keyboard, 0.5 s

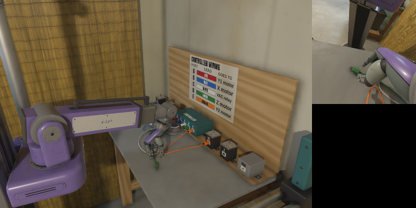R -30 665 926, 19 94 -27, -98 17 -11, 10, tips 14 27 122, 15 68 123, 6 36 86, -9 31 78, -18 32 70. Base. Camera 716, -2 39 92, 100 4 0

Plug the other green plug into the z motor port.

> d2 f30 s9 e1 x1
